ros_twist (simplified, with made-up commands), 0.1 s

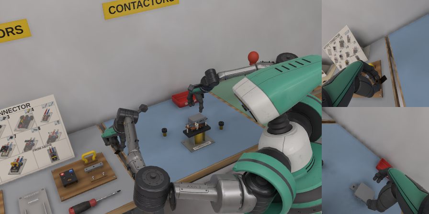R 589 -284 87, 1 0 -100, 92 -40 1, 57, tips 15 11 124, 24 83 125, 6 83 125, -10 41 66, -21 39 59. L 675 180 122, 0 0 -100, -100 7 0, 8, tips 16 -34 125, 24 -58 125, 7 -56 125, -10 -43 56, -22 -42 51. Base. Camera -110 856 896, 54 -67 -51, -81 -58 -9

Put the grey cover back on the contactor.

right_twist: {linear: {x: -0.006, y: 0.006, z: -0.068}, angular: {x: 0.01, y: 0.03, z: -0.14}}
right_gripper: {position: 0.058}
right_thumb: {thumb_x: 0.000, thumb_y: 0.000, thumb_z: 0.000}
right_index: {index_x: 0.000, index_y: 0.000, index_z: 0.000}
right_middle: {middle_x: 0.000, middle_y: 0.000, middle_z: 0.000}
right_ring: {ring_x: 0.000, ring_y: 0.000, ring_z: 0.000}
right_little: {little_x: 0.000, little_y: 0.000, little_z: 0.000}
left_twist: {linear: {x: 0.000, y: 0.000, z: 0.000}, angular: {x: 0.00, y: 0.00, z: 0.00}}
left_gripper: {position: 0.000}
left_thumb: {thumb_x: 0.000, thumb_y: 0.000, thumb_z: 0.000}
left_index: {index_x: 0.000, index_y: 0.000, index_z: 0.000}
left_middle: {middle_x: 0.000, middle_y: 0.000, middle_z: 0.000}
left_ring: {ring_x: 0.000, ring_y: 0.000, ring_z: 0.000}
left_little: {little_x: 0.000, little_y: 0.000, little_z: 0.000}
cmd_vel: {linear: {x: 0.000, y: 0.000}, angular: {z: 0.00}}
